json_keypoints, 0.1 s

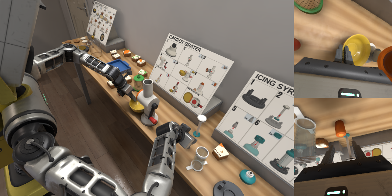R 546 -330 939, 71 0 -71, 0 100 0, 54. L 516 60 897, 41 -25 -88, 0 -96 27, 6. Base. Camera 132 -565 1558, 45 59 -67, 79 -61 0
{"right": {"points": [461.4, -329.8, 1023.7, 546.3, -366.6, 938.8, 546.3, -292.6, 939.0]}, "left": {"points": [466.1, 89.9, 1002.1, 515.9, 47.5, 900.6, 515.8, 72.7, 893.5]}, "base": [0.0, 0.0, 0.000]}

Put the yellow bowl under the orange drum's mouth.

{"right": {"points": [461.3, -330.1, 1023.8, 546.4, -366.8, 939.0, 546.4, -292.8, 939.2]}, "left": {"points": [465.8, 91.5, 996.7, 515.7, 50.9, 894.9, 515.6, 70.0, 889.2]}, "base": [0.1, 0.0, 0.000]}
